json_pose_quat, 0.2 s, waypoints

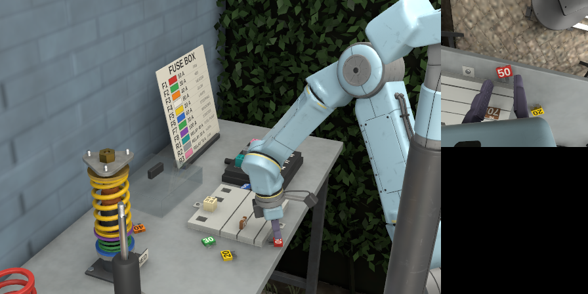R 441 92 46, -9 -19 -98, -92 40 1, 38. Base. Camera -517 670 819, 82 -37 -44, -41 -91 1
{"arm": {"position": [0.441, 0.092, 0.046], "rotation": [0.089, 0.547, -0.831, 0.054], "gripper": 0.038}, "base": [0.000, 0.000, 0.000]}

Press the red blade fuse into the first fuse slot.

{"arm": {"rotation": [0.088, 0.546, -0.831, 0.053]}}
